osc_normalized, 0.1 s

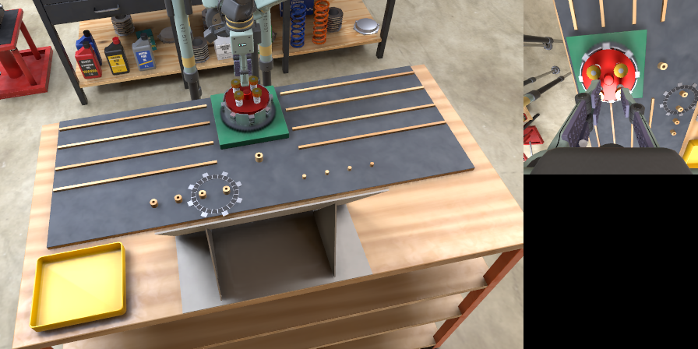R 538 1 176, 0 0 -100, 100 -8 0, 31. Base. Camera 1438 -110 926, -60 10 -79, 20 98 -3

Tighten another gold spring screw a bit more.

[-0.010, 0.015, 0.001, 0.001, -0.001, 0.320, 0.48, 0.000, 0.000, 0.000]
